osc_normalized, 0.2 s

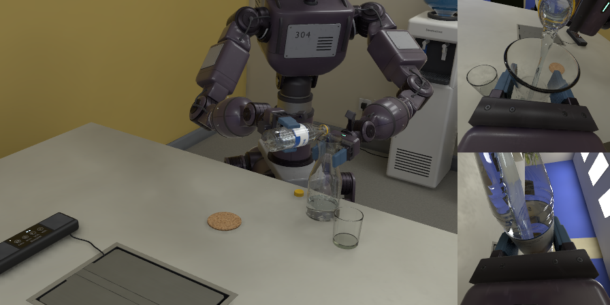R 825 -268 290, 96 28 -2, 0 8 100, 57. L 761 -136 196, 55 -82 -17, -83 -56 0, 61. Camera 2257 -735 918, -89 19 -41, 20 98 2

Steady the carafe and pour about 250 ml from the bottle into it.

[0.004, 0.004, 0.005, -0.013, -0.009, 0.000, -0.15, 0.000, 0.000, 0.000, 0.000, 0.000, 0.000, -0.12]
